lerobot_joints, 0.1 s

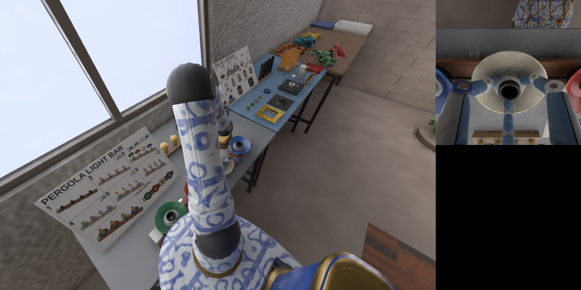R joints 32 31 -26 125 30 30 -142, 276 -301 895, 2 0 -100, 50 87 1, 43, tips 0 -27 146, 26 15 145, -26 16 146. Torso joints 579. Base. Camera -12 90 1600, 41 -51 -76, -78 -62 0
{"j1.pos": 32.2, "j2.pos": 30.8, "j3.pos": -26.3, "j4.pos": 125.3, "j5.pos": 29.9, "j6.pos": 29.5, "j7.pos": -141.6, "grip.pos": 30, "thumb_x.pos": 0.0, "thumb_y.pos": -27.3, "thumb_z.pos": 146.1, "index_x.pos": 26.1, "index_y.pos": 15.2, "index_z.pos": 145.1, "middle_x.pos": -26.3, "middle_y.pos": 15.5, "middle_z.pos": 145.5, "t1.pos": 578.9, "forward.pos": 0.0, "left.pos": 0.0, "turn_left.pos": 0.0}

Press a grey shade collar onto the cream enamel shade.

{"j1.pos": 32.4, "j2.pos": 30.7, "j3.pos": -26.1, "j4.pos": 125.4, "j5.pos": 30.0, "j6.pos": 29.2, "j7.pos": -141.8, "grip.pos": 32, "thumb_x.pos": 0.0, "thumb_y.pos": -28.8, "thumb_z.pos": 146.2, "index_x.pos": 27.3, "index_y.pos": 16.1, "index_z.pos": 145.4, "middle_x.pos": -27.7, "middle_y.pos": 16.8, "middle_z.pos": 145.8, "t1.pos": 579.5, "forward.pos": 0.0, "left.pos": 0.0, "turn_left.pos": 0.0}
